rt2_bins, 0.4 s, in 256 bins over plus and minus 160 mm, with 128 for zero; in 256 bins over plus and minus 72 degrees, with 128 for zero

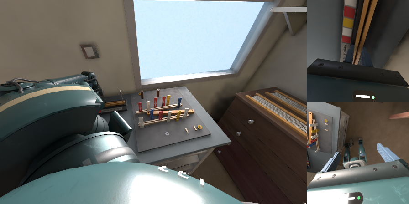R 390 -145 473, 0 0 -100, 0 -100 0, 110. L 174 702 53, -1 0 -100, 52 85 0, 22. Base. Head 47 42. Camera 86 61 548, 51 54 -67, 73 -68 0

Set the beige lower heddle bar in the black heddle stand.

0 128 128 128 128 128 128 0 128 128 122 128 128 128 254 128 128 128 128 128
